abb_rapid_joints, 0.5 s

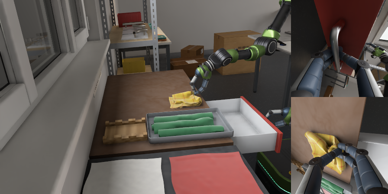R joints -26 31 65 -29 -37 -143, 745 60 830, 40 10 -91, -91 -6 -40, 0, tips 0 -2 141, 12 5 147, -12 -3 144. L joints 39 -18 76 123 -80 49, 445 251 721, 87 -37 -33, 30 -13 94, 0, tips 0 0 140, 12 -1 144, -12 -5 145. Torso joints 568. Base. Camera 1076 1332 1370, -4 -92 -39, -99 7 -7
T_ROB_R: MoveAbsJ [-26.4,30.8,65.4,-29.1,-36.9,-143.1], vmax, fine, tool0;
T_ROB_R: g_MoveTo 0.0;
T_ROB_R: Set_thumb [0.0,-2.1,141.2];
T_ROB_R: Set_index [11.5,4.7,146.7];
T_ROB_R: Set_middle [-11.5,-3.1,144.2];
T_ROB_L: MoveAbsJ [39.2,-17.9,76.0,122.8,-79.6,49.5], vmax, fine, tool0;
T_ROB_L: g_MoveTo 0.0;
T_ROB_L: Set_thumb [0.0,0.1,140.2];
T_ROB_L: Set_index [11.5,-0.8,143.8];
T_ROB_L: Set_middle [-11.5,-4.7,144.6];
Set_torso [568.0];
Set_base [0.0,0.0,0.0];

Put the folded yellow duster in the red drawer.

T_ROB_R: MoveAbsJ [-26.4,30.7,65.5,-29.1,-37.0,-143.1], vmax, fine, tool0;
T_ROB_R: g_MoveTo 0.3;
T_ROB_R: Set_thumb [0.0,17.6,128.7];
T_ROB_R: Set_index [11.5,-17.4,133.6];
T_ROB_R: Set_middle [-11.5,-20.6,133.0];
T_ROB_L: MoveAbsJ [42.3,-19.7,77.5,121.0,-81.9,50.8], vmax, fine, tool0;
T_ROB_L: Set_thumb [0.0,-13.3,131.8];
T_ROB_L: Set_index [11.5,12.5,136.4];
T_ROB_L: Set_middle [-11.5,10.2,136.8];
Set_base [-0.3,0.0,0.0];
